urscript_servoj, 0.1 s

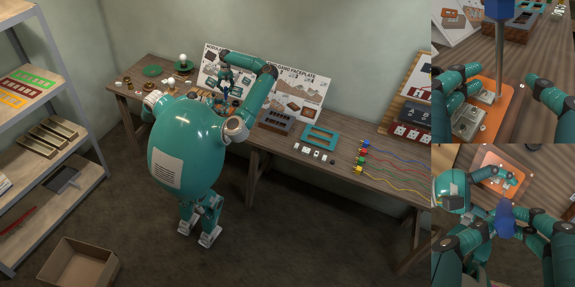R joints 130 37 -88 93 114 -82 134, 433 39 1041, 3 -1 -100, 59 -81 2, 12, tips 0 -14 146, 12 18 146, -12 12 146. L joints 27 38 -21 124 67 -45 64, 440 28 892, 40 -85 -34, -91 -42 -1, 50, tips 0 35 145, 12 -33 147, -12 -33 147. Torso joints 445. Base. Camera -872 -680 2171, 58 35 -73, 51 -86 0
servoj([2.2757, 0.6374, -1.5383, 1.6158, 1.9919, -1.4351, 2.3471]) # right
rq_move(230) # right
set_thumb([0.000, -0.014, 0.146]) # right
set_index([0.012, 0.018, 0.146]) # right
set_middle([-0.012, 0.012, 0.146]) # right
servoj([0.4698, 0.6679, -0.3747, 2.1572, 1.1620, -0.7836, 1.1229]) # left
rq_move(153) # left
set_thumb([0.000, 0.035, 0.145]) # left
set_index([0.012, -0.033, 0.147]) # left
set_middle([-0.012, -0.033, 0.147]) # left
set_torso([0.445])
set_base([0.000, 0.000, 0.0000])

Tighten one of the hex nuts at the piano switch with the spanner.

servoj([2.3135, 0.6294, -1.5935, 1.6062, 2.0296, -1.4016, 2.7011]) # right
rq_move(254) # right
set_thumb([0.000, -0.002, 0.141]) # right
set_index([0.012, 0.006, 0.142]) # right
set_middle([-0.012, 0.007, 0.144]) # right
servoj([0.4715, 0.6672, -0.3747, 2.1560, 1.1628, -0.7845, 1.1242]) # left
